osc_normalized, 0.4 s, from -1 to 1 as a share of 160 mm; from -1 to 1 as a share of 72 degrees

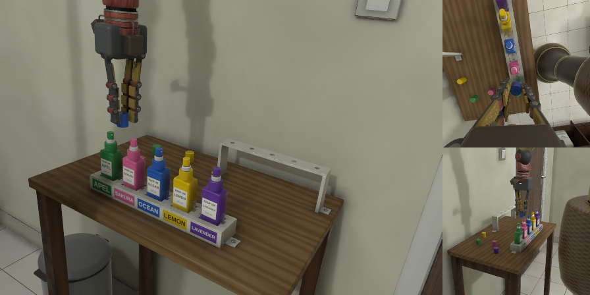R 464 -8 198, 0 2 -100, -99 -14 -1, 23. Base. Camera 109 -671 433, 65 66 -38, 73 -68 9

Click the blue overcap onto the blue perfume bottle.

[0.152, -0.494, 0.039, -0.003, 0.001, 0.357, 0.81, 0.000, 0.000, 0.000]
